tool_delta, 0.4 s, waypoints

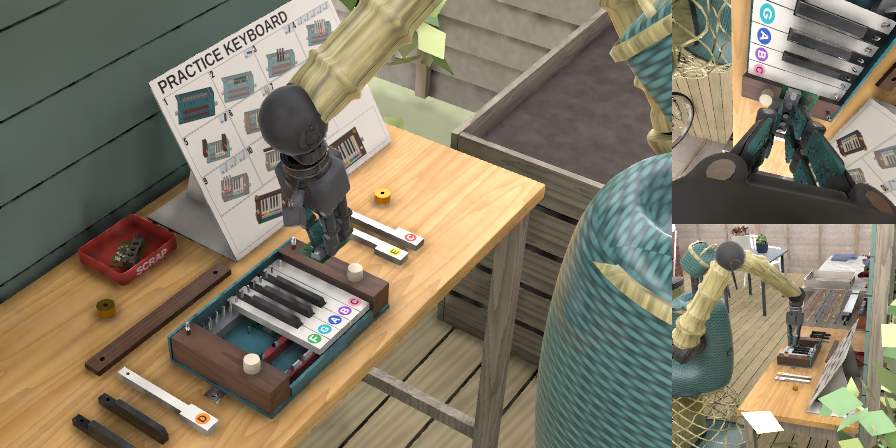R -7 924 1188, 19 95 25, -80 1 59, 15. Camera 1049, 0 61 79, 100 0 0

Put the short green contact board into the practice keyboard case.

R647522482500501501485
